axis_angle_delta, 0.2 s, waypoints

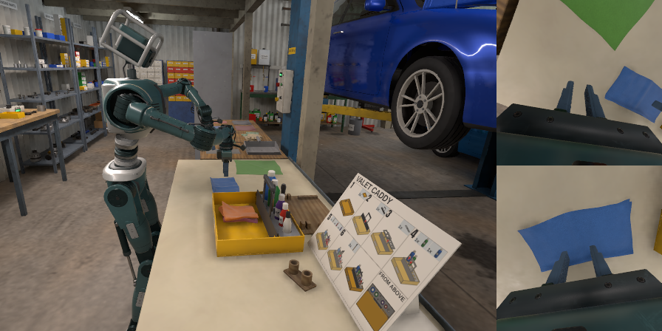R 446 -47 83, -1 0 -100, 1 -100 0, 40. L 395 223 140, 19 0 -98, 29 -95 6, 22. Base. Camera 306 -1448 588, 17 93 -31, 99 -16 4

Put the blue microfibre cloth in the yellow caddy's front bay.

right position: 0.1 0.1 -3.0; rotation: -0.08 -0.99 0.07 0.2; gripper: 7.0
left position: 0.0 0.0 0.0; rotation: -0.09 0.81 0.57 0.2
base: 0.0 0.0 0.0
